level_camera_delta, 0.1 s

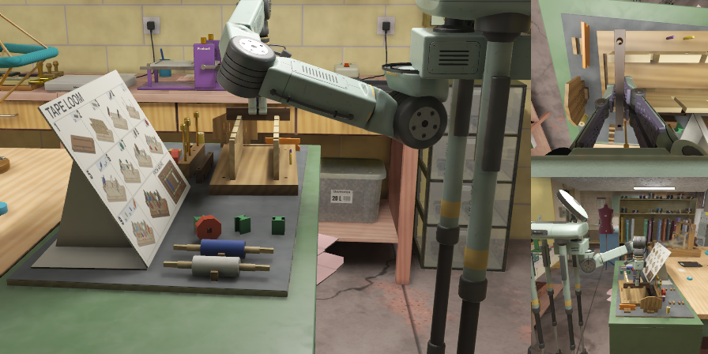R -21 299 1573, 1 100 1, -3 1 -100, 12. Base. Camera 1306, 0 29 96, 100 0 0

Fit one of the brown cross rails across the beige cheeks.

R500508500500500500495 B500500500
